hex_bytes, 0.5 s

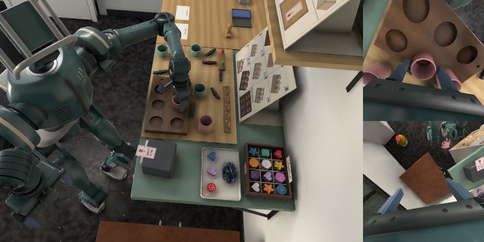R -299 715 208, 0 100 0, 48 0 88, 110. L 27 957 714, 0 100 0, -36 0 93, 70. Base. Camera 1031, 3 84 54, 100 -4 0

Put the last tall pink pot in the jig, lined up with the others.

8008008008008008000006C459F65C800800800566800800800
